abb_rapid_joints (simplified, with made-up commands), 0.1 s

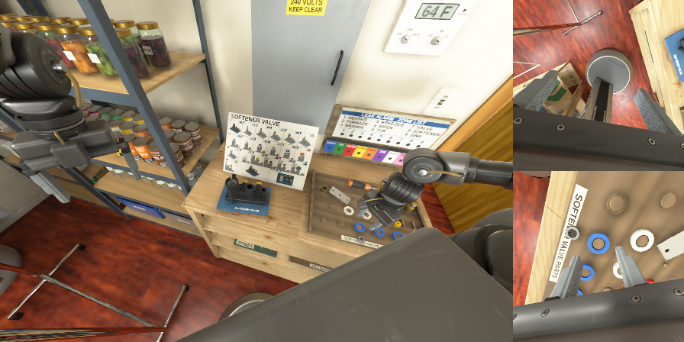R joints 98 93 -126 126 -67 -16 29, 256 -518 920, 0 0 -100, 100 3 0, 48. L joints 150 13 -139 116 -46 47 -165, 435 196 1245, -10 11 -99, 25 -96 -13, 110. Torso joints 829. Head -20 48. Camera 124 -27 1523, 63 -23 -74, -34 -94 0
T_ROB_R: MoveAbsJ [98.5,92.7,-126.1,126.0,-67.3,-16.2,28.7], v10, fine, tool0;
T_ROB_R: g_MoveTo 48.3;
T_ROB_L: MoveAbsJ [150.2,13.0,-139.5,115.7,-46.5,46.5,-165.4], v10, fine, tool0;
T_ROB_L: g_MoveTo 110.0;
Set_torso [829.1];
Set_head [-20.0,48.0];

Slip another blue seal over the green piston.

T_ROB_R: MoveAbsJ [98.0,92.4,-126.5,125.6,-66.4,-16.4,28.4], v20, fine, tool0;
